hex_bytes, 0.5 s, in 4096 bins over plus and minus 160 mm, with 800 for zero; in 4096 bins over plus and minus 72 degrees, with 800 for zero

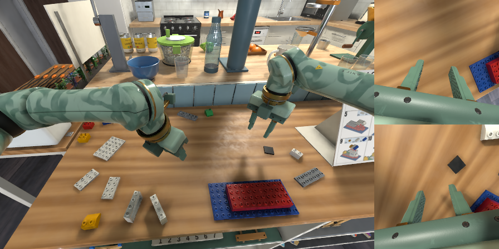R 243 349 360, -1 100 0, 70 0 -72, 45. L -36 341 261, 24 94 24, 83 -6 -56, 48. Base. Head 10 42. Camera 436, 0 67 74, 100 0 0

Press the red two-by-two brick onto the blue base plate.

8008008008008008009667E51DC79C8E381737A8F6800800800800800
